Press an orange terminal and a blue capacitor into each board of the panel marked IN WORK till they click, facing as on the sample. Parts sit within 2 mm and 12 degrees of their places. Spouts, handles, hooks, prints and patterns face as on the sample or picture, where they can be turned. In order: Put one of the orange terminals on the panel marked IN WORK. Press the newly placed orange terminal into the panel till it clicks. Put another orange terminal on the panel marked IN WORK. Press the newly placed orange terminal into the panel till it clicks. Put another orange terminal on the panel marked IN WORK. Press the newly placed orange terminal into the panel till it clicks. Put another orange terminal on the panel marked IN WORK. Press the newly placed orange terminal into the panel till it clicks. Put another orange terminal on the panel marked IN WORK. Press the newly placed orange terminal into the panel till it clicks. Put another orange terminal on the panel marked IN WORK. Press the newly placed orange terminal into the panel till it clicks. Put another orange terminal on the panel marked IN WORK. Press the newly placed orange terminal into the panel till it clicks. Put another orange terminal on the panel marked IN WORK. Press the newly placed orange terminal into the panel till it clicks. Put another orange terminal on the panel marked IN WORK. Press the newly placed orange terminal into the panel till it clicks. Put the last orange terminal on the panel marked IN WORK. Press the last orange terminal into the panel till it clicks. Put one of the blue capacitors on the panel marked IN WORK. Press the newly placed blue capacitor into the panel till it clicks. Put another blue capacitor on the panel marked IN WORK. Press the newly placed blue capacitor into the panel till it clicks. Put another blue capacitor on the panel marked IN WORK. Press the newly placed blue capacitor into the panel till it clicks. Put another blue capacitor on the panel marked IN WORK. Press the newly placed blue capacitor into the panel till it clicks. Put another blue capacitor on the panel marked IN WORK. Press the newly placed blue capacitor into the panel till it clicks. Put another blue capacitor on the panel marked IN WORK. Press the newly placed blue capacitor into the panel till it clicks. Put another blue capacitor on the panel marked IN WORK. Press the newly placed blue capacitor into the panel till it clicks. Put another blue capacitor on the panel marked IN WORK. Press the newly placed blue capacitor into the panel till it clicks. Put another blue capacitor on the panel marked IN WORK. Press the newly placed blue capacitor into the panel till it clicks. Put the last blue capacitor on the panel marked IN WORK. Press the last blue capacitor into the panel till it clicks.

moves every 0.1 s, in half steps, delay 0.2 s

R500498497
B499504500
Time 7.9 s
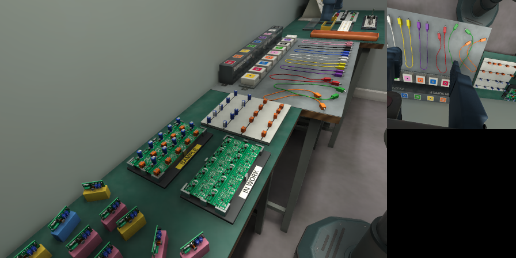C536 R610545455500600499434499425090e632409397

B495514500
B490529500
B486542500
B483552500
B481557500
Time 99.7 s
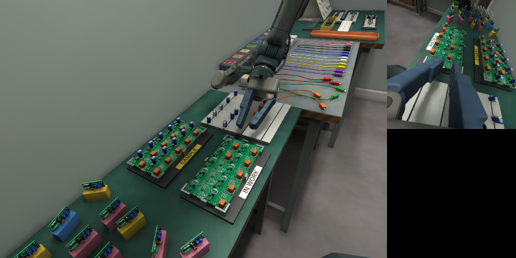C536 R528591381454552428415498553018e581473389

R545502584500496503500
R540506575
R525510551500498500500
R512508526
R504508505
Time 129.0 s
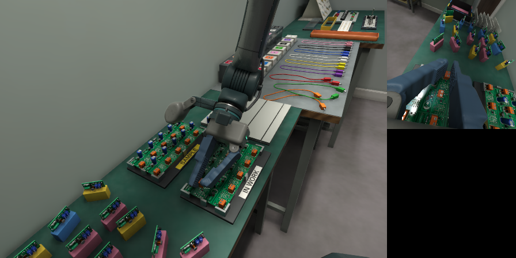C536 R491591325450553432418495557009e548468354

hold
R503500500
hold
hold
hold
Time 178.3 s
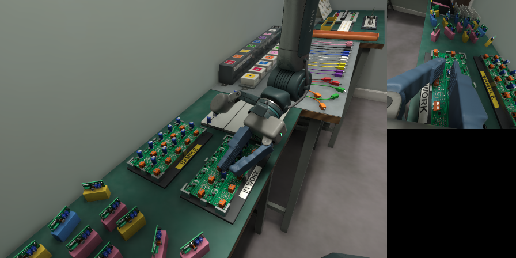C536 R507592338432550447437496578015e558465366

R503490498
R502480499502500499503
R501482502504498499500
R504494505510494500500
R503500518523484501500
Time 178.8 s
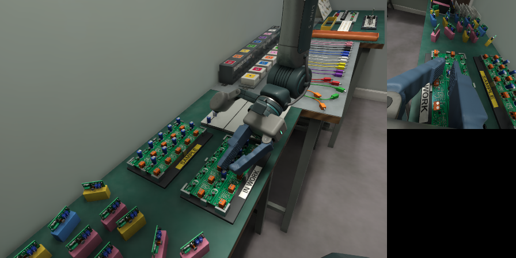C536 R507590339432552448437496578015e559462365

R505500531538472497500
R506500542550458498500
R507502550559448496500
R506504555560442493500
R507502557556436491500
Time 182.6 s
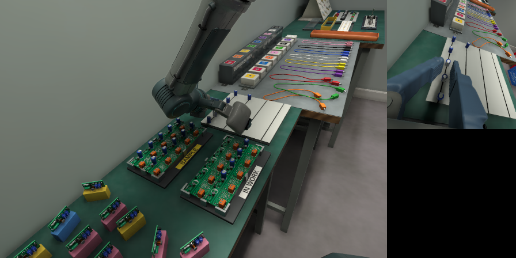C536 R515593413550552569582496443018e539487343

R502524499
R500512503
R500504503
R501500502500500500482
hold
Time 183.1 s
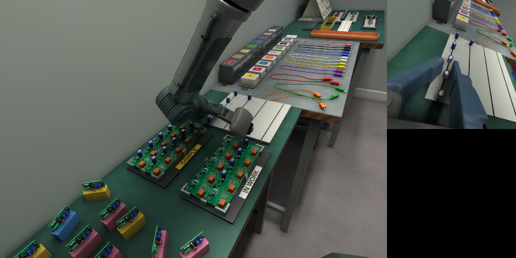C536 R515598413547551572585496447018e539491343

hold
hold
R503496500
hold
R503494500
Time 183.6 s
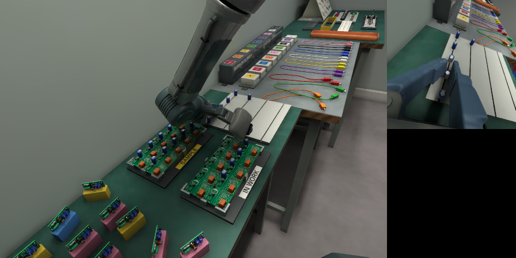C536 R514598413547551572585496447011e539491343

R503480500
R502464499500500503500
R502454496499502506500
R503454490499506508500
R500464480497518522500
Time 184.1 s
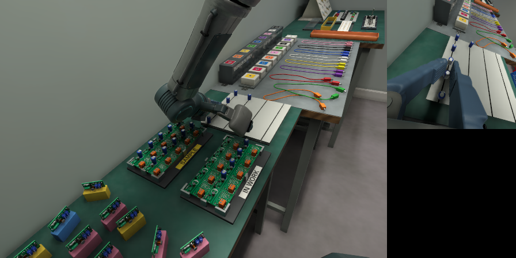C536 R514593413547552572585497447011e539484342

R497478465496528538500
R496492451492542553500
R496500441490552560500
R494502438487560560500
R492502436486564558500
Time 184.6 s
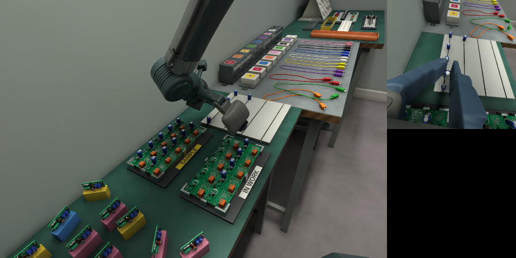C536 R513588404544568559567520428011e542470342

R491502434486568555500
R493502433484570552500
R494500435482572546500
R492500436479576543500
R491500434479578538500
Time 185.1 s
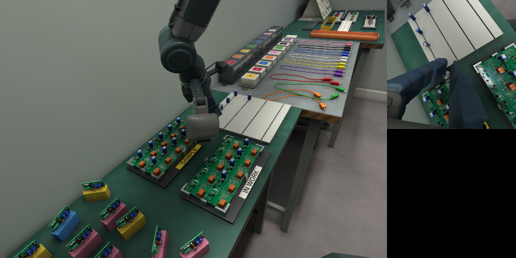C536 R510589387530591528502529404011e547457343

R490500436477578537500
R490498436475578533500
R492498436473578530500
R492496436467578527500
R492498436465578523500
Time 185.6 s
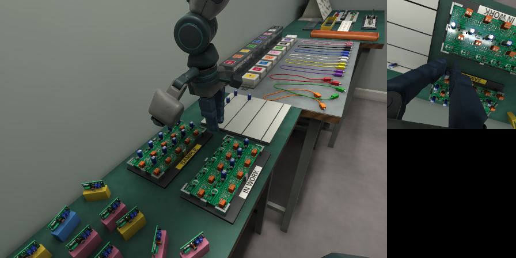C536 R506589370506600497433502426011e553448346

R491498437463578520500
R492498436459576518500
R491496434455574516500
R491496434451572514500
R491496434447570512500
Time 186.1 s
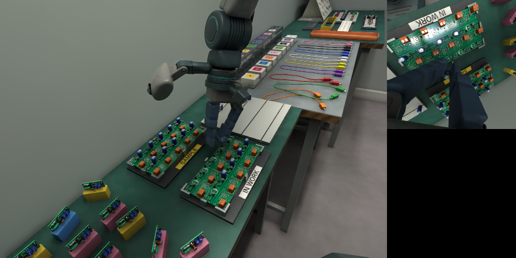C536 R503589353475592471405471491011e557445349

R490494436444566512500
R488494437440562510500
R489494438437558509500
R490500446442548506500
R492504456451536504500
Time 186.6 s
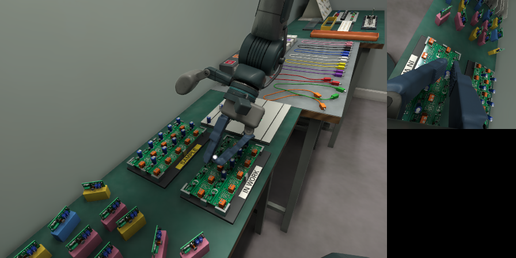C536 R499588337444569455423476560011e555453353

R497512470468522504500
R501516484482512503500
R502514493
R502510499
R503506500
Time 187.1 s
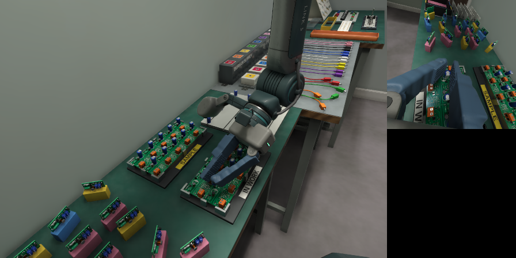C536 R497591329430552451441497581011e551464355

hold
hold
hold
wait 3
R502504499498494501500
R503510498498490501500
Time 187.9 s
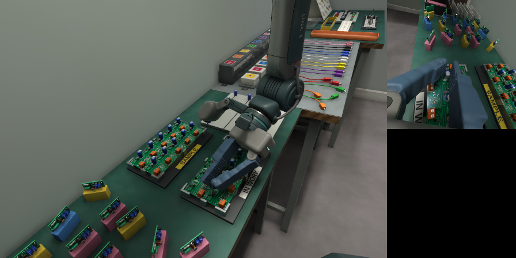C536 R497592329430552451441496581011e551465355

R502514499
R502512499
hold
hold
hold
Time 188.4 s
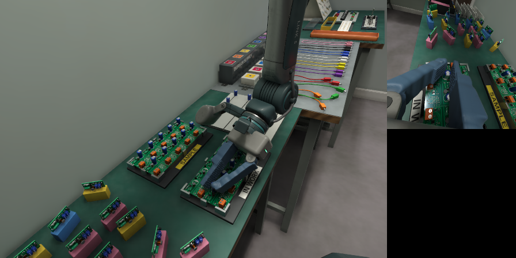C536 R497595329432551447437497578011e550468357

R502498499500500500510
R502498499500498500504
hold
R503498500
hold
hold
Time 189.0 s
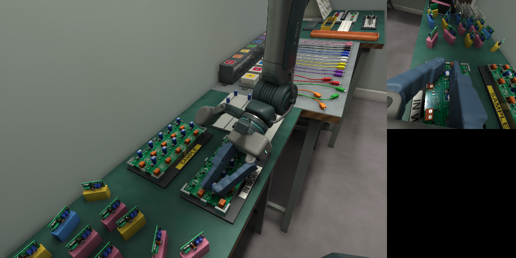C536 R497595329433551447437497577015e550468357

R501496502
R501488502
R501476502
R504472499
R512478499
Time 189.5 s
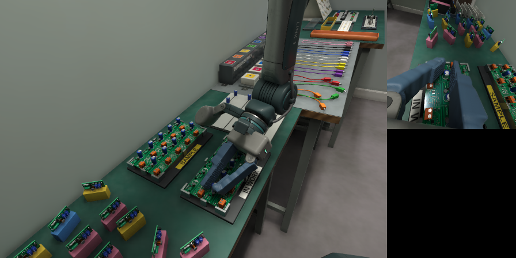C536 R497593329433551447437497577015e551466356

R517488500
R522496499
R516504498
R509514498
R503520498
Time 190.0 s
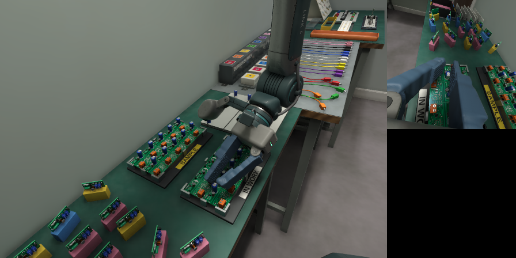C536 R500591329433551447437497577015e552464357

R500528497
R499532496
hold
R500522497
R503508498
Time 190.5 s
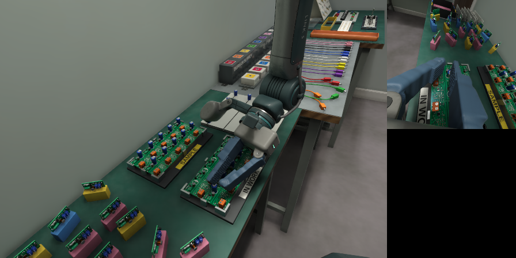C536 R500592329431549446437496577015e552467358

R503502498
hold
hold
hold
R504490499
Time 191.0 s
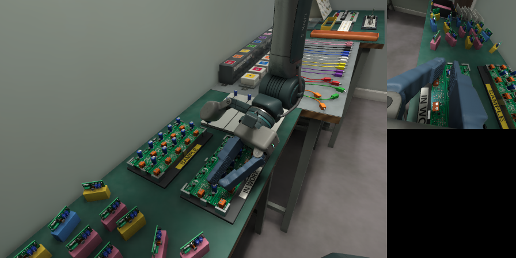C536 R500592329432551447437497577015e552465358

R503482500502502499503
R503482508
R506494518502504499500
R510498547500508497500
R514496577502514496500
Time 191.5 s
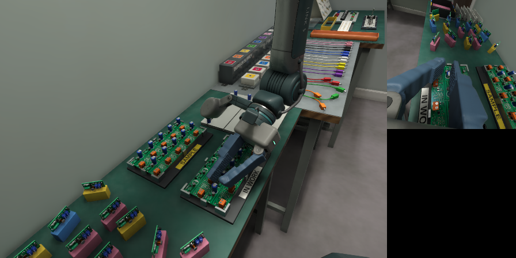C536 R501590330432552448438496578018e553462358

R518496599502516496500
R518496606503518498500
R518498609503520498500
R518498609503520498500
R518500609503520498500
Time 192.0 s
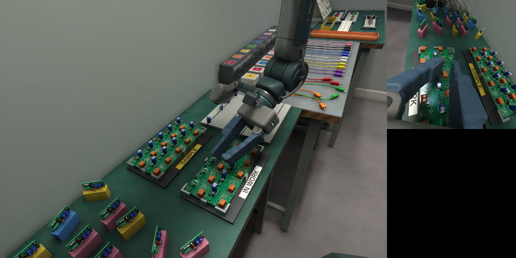C536 R505589353427554458448497586018e564461370

R519500610502520499500
R520500607502520499500
R518498609502522499500
R518498609500522500500
R518498609501520502500
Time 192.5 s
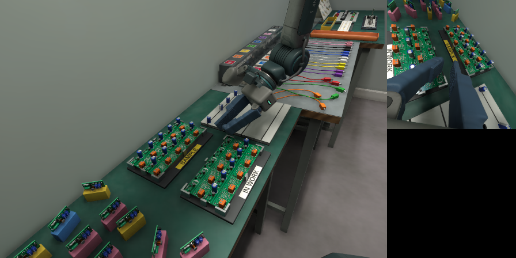C536 R510590382422556472464497593018e576462382

R518498609501520502500
R518498609501520502500
R518498609502522503500
R517498607501522504500
R516502600501520504500
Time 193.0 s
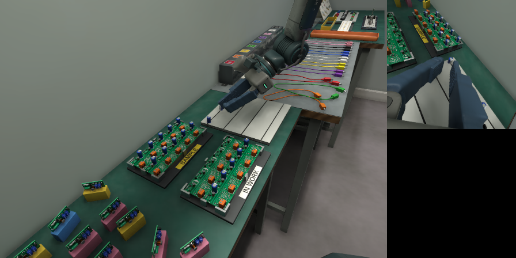C536 R515590411417555486481497598018e586467390

R515504588501516504500
R510508560501512502500
R505508531501508502500
R500508507
R500506500
